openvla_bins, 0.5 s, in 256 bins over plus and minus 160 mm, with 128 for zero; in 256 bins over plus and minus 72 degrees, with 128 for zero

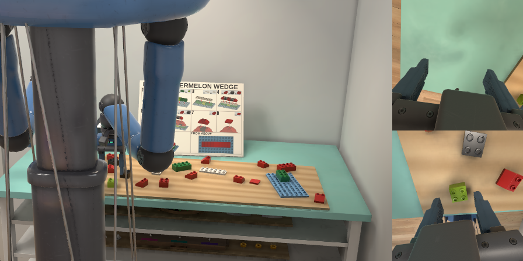R -279 131 1819, -4 95 31, 100 3 5, 53. L -524 45 1906, -4 95 31, 100 2 5, 94. Base. Camera 767, 4 -95 -31

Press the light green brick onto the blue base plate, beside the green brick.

128 143 133 128 127 128 145 128 128 128 128 128 128 255 128 128 128
